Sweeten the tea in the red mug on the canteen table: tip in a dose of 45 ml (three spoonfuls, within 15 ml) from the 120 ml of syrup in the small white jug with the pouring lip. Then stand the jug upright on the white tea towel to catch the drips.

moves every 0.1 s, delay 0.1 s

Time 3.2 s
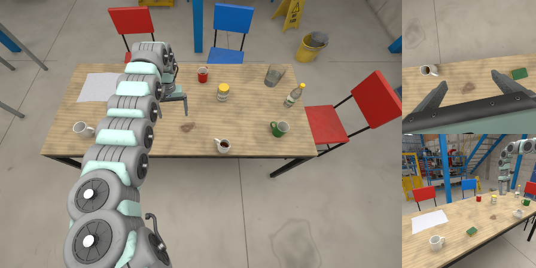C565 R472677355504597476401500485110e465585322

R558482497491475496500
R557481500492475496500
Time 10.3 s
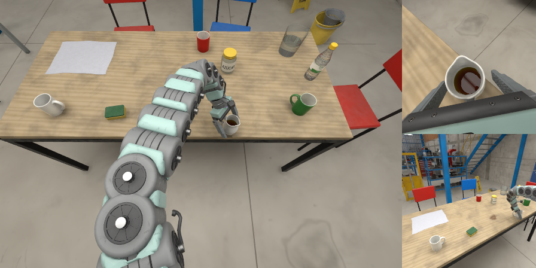C565 R539689344541587471443500418110e491594324

R502505499
hold
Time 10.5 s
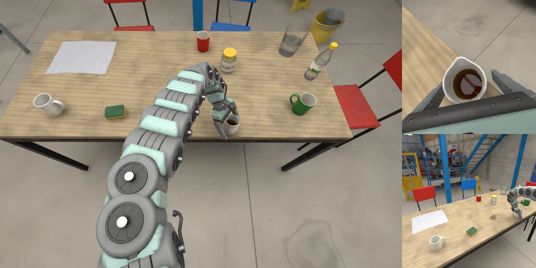C565 R539691344541587471443500418110e491595324

R500500500
hold
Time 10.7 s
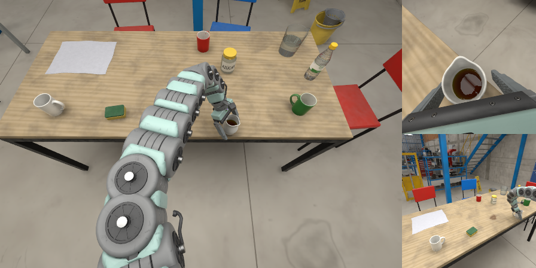C565 R539691344541587472443500418110e491595324

hold
R500500500500500500460
R500500500500500500460
R500500500500500500460
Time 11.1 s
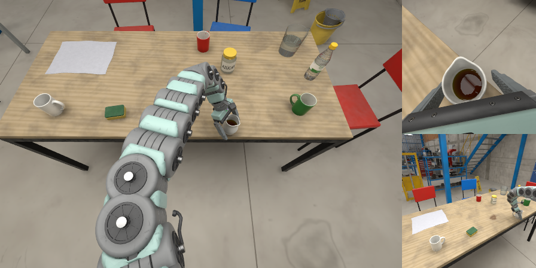C565 R539691344541587472443500418110e491595324

hold
R500500500500500500460
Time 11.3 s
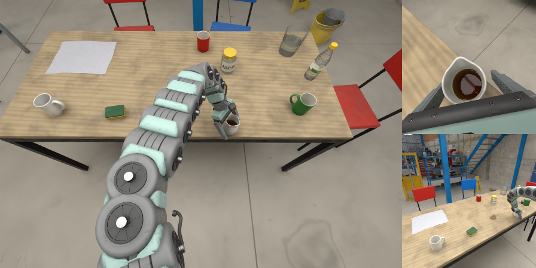C565 R539691344541587472443500418100e491595324

R500500500500500500460
R500500500500500500460
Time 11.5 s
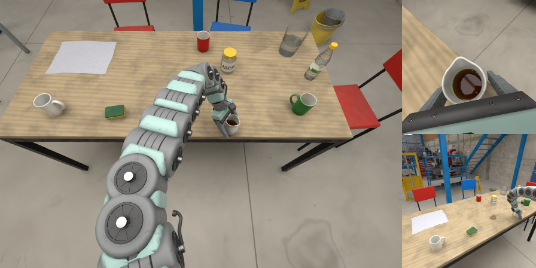C565 R539691344541587472443500418086e491595324

R500500500500500500460
R500500500500500500460
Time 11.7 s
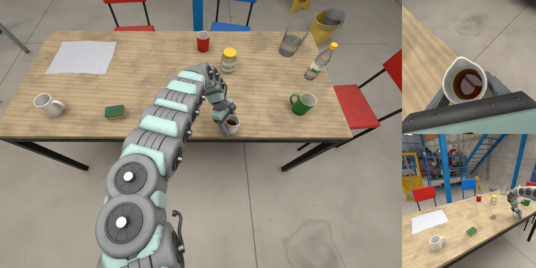C565 R539691344541587472443500418075e491595324

R500500500500500500490
R500495500500500500490
R500484500500500500490
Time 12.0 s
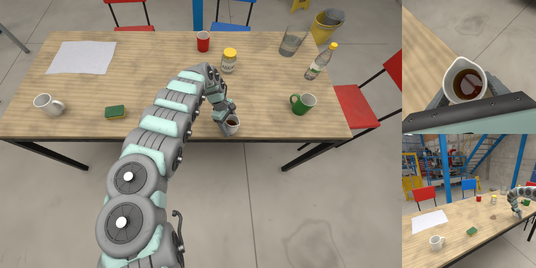C565 R539691344541587472443500418075e491594324

R500471501
R499458503e496465498
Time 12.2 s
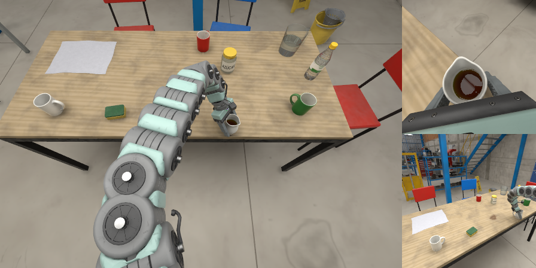C565 R540687344541587472443500418075e491589323

R500450502e489472492
R500448501e482485488
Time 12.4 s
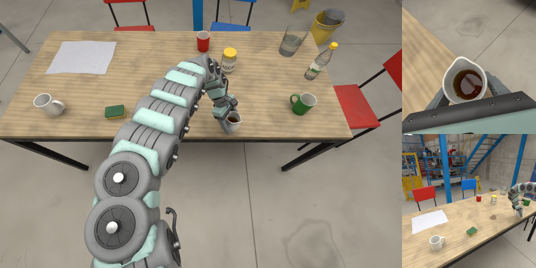C565 R539678344540587472443500418075e490581322

R501453500499501498500
R501460501
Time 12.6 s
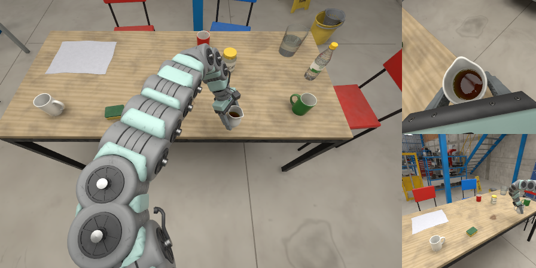C565 R539667344540588472443500418075e487578320

R500472501
R500486501
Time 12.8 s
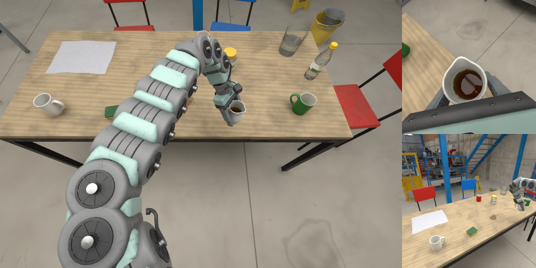C565 R539661344541587472443500418075e486577319

Re494514497
R501498500500500500500
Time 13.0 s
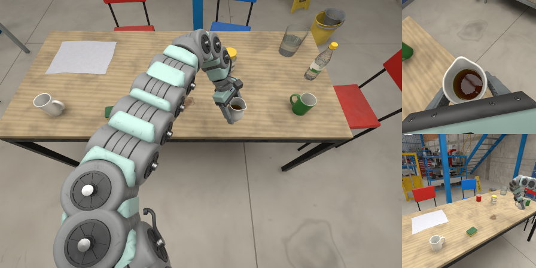C565 R539658344541587471443500418075e485575319

hold
R499498501
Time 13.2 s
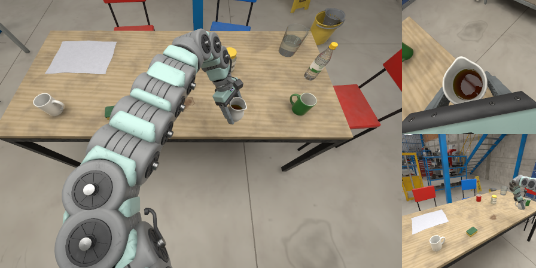C565 R539658344541587471443500418075e485575319

Re495517498
hold
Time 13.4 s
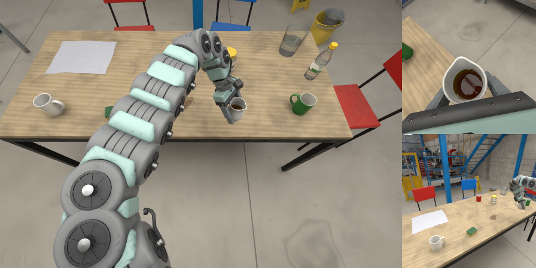C565 R539658344541587472443500418075e485575319

B502501501
B508503504
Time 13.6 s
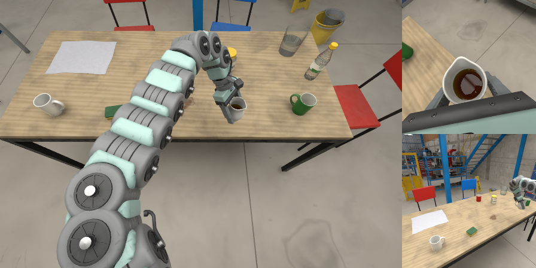C565 R539658344541587472443500418075e484579319

B516505508
B524508513
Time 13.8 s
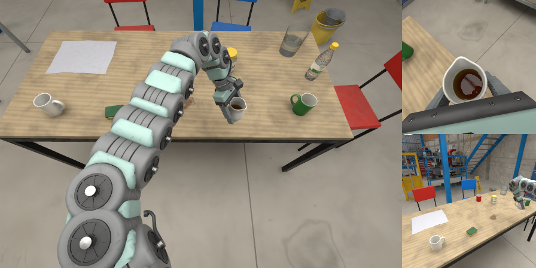C565 R539658344541587472443500418075e484579320

B532511517
B539514520
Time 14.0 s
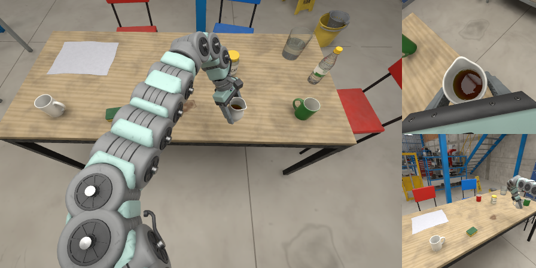C565 R539658344541587471443500418075e484579319

B545516524
B550519527
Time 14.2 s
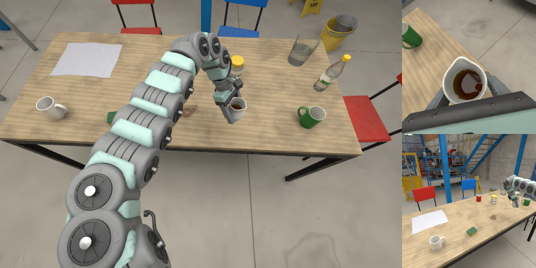C565 R539658344541587472443500418075e483579321

B554524529
B557527531
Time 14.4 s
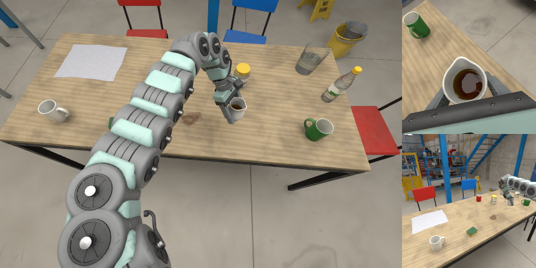C565 R539658344541587471443500418075e484579319

B560529533
B562528535
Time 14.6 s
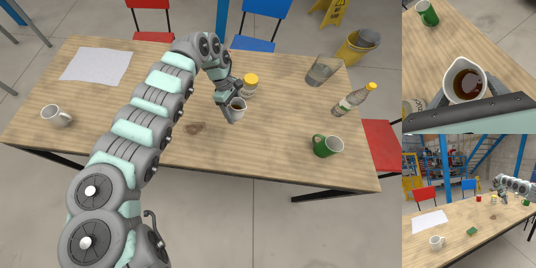C565 R539658344541587472443500418075e483579322

B564526535
B565524534
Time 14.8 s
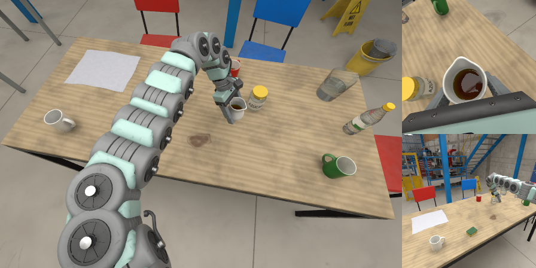C565 R539658344541587472443500418075e483579322

B564524534
B562523533
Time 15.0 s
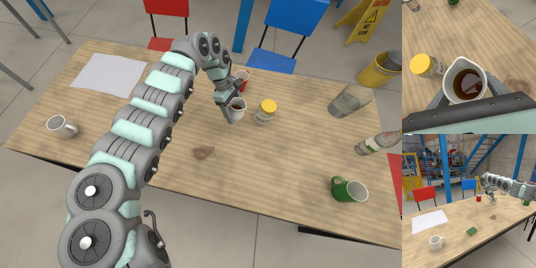C565 R539658344541587471443500418075e483579322

B559521531
B554519529
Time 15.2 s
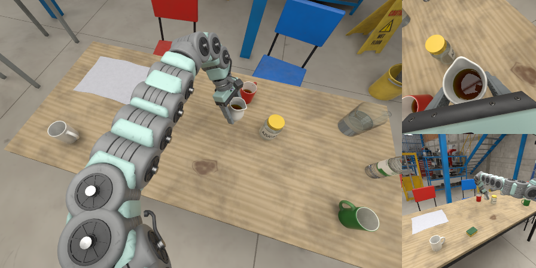C565 R539658344541587471443500418075e484579318

B549518526
B543516523
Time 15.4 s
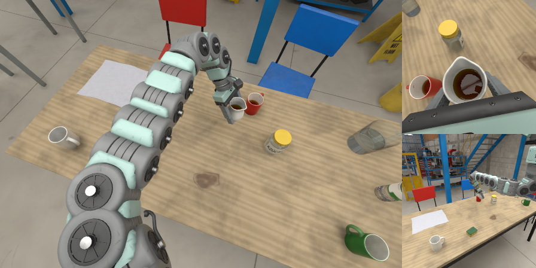C565 R539658344541587471443500418075e483579321

B537513519
B530510516
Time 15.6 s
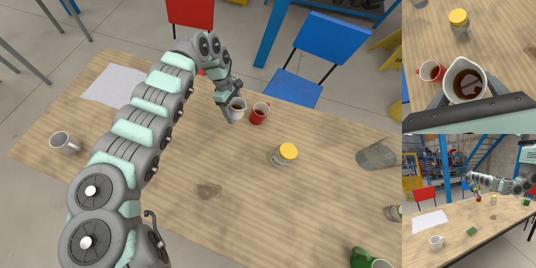C565 R539658344541587471443500418075e484579318

B522508512
B514505507
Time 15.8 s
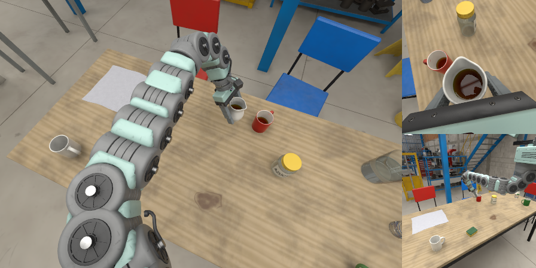C565 R539658344541587471443500418075e484579320

B506502503
hold
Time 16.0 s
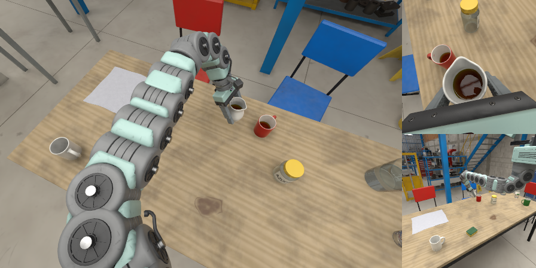C565 R539658344541587471443500418075e484579318

hold
hold
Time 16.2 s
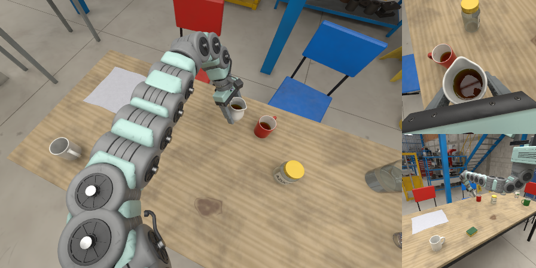C565 R539658344541587471443500418075e484579319

hold
hold
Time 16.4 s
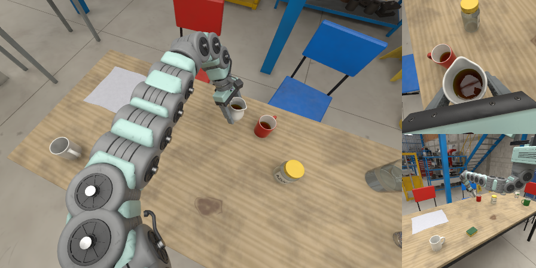C565 R539658344541587471443500418075e484579319

R506499508500498500500
R512499516500495500500
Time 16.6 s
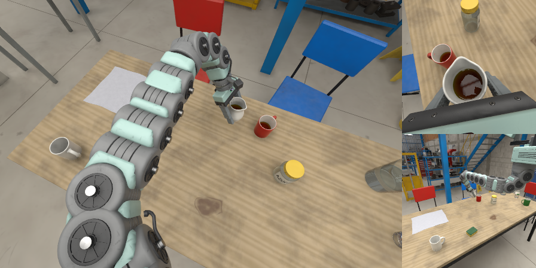C565 R539658344541587471443500418075e484579319

R518499523500493500500
R519500525501492501500
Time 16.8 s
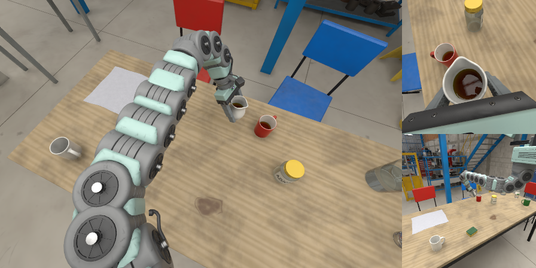C565 R543658348542586473446500416075e488580322

R518501524501492501500
R515502520501494500500
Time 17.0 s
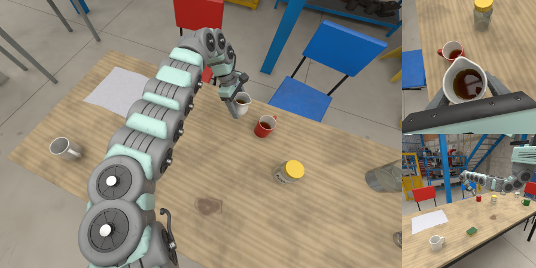C565 R546658352543587474450499413075e490580323

R508501513501496500500
R503500505
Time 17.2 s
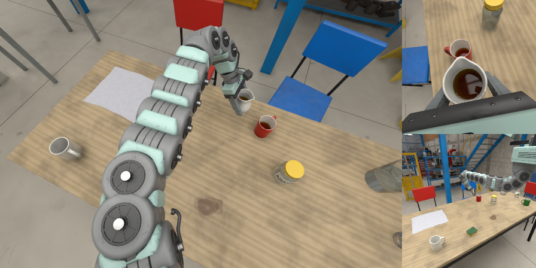C565 R549659357544587477454500411075e494581326

hold
hold
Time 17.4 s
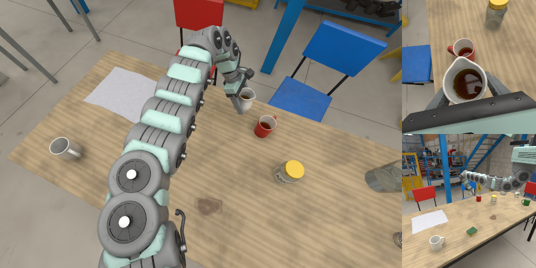C565 R550659357544587478455500411075e494580326

hold
hold
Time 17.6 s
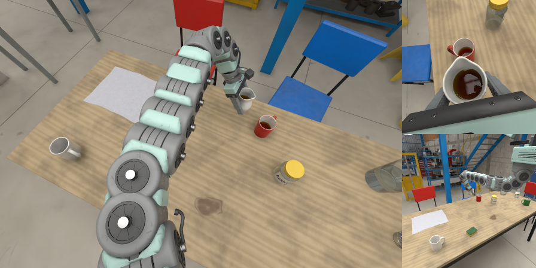C565 R550659357544587478455500410075e494580325

hold
R501498501
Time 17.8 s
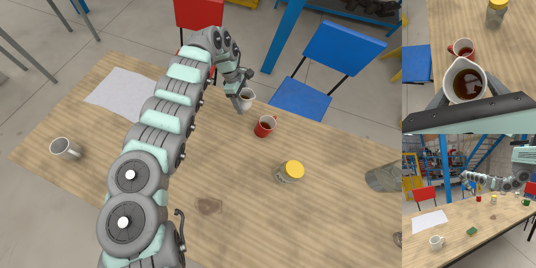C565 R550659357544587478455500411075e494580325

hold
hold
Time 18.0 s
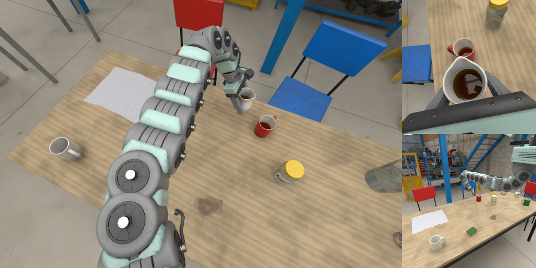C565 R550659357544587478455500411075e494580326

hold
R502500499502500503500
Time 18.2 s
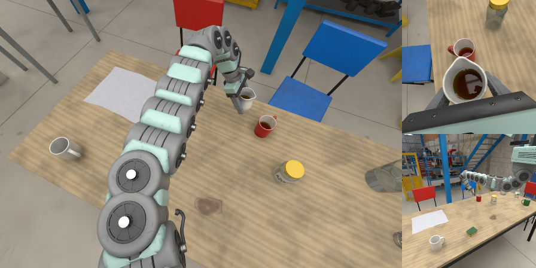C565 R550659357544587478455500411075e494580326

R504502498503500507500
R507505496505501511500e523487492
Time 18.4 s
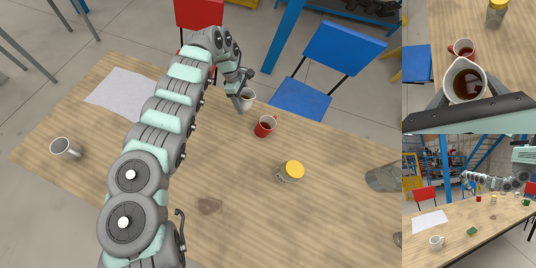C565 R550660357542588479455500410075e497577325

R508507496506500514500e526493488
R509509494507500515500e529494485
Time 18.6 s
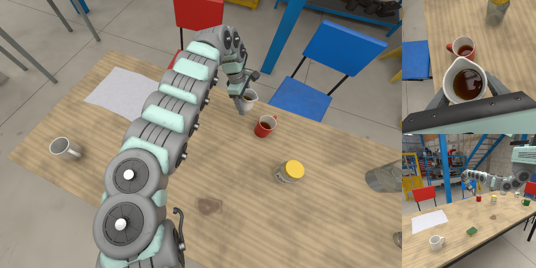C565 R551660356536591482455500411075e500576324

R508508496508500515500e531494485
R506508497508500516500e533496485
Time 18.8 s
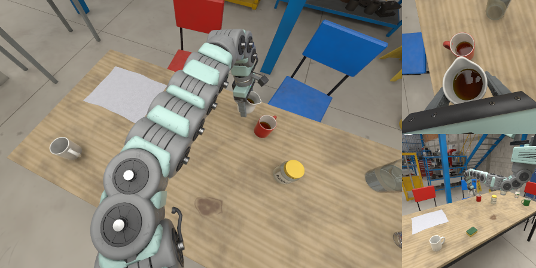C565 R554663355524596488455500411075e509575319

R505508497508500516500e535500486
R506509497508501516500e535501485
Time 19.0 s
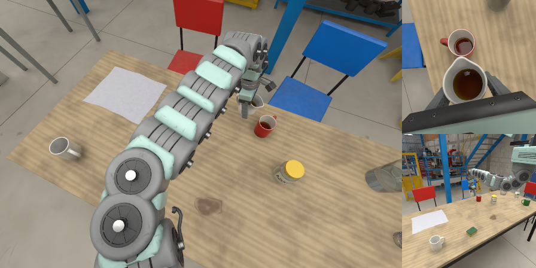C565 R555665354512599493455500411075e516575316

R504509499508501516500e536502486
R503508498508500516500e537507486
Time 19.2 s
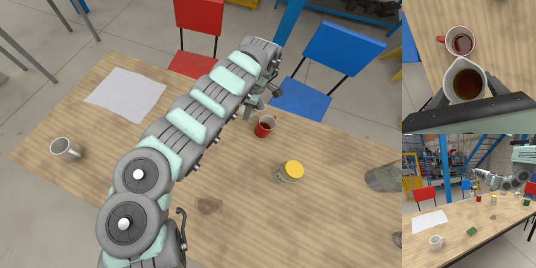C565 R556667354504600498455500411075e520576315

R502505499508500516500e537508486
R502504500508500516500e537508486
